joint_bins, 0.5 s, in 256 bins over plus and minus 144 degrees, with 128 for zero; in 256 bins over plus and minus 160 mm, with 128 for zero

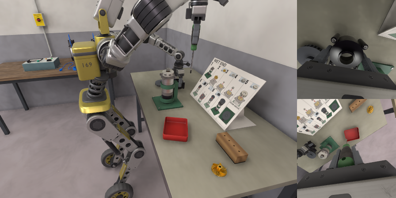R joints 155 53 -126 92 -53 109 63, 374 -314 449, -1 0 -100, -50 -87 1, 32. L joints 94 13 -123 64 109 -64 39, 540 98 61, 0 0 -100, -11 -99 0, 88. Torso joints 369. Base. Camera -27 -910 565, 27 83 -49, 95 -32 -2

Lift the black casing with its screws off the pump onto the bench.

128 128 128 128 128 128 128 53 126 127 127 126 127 130 127 180 128 128 128 128
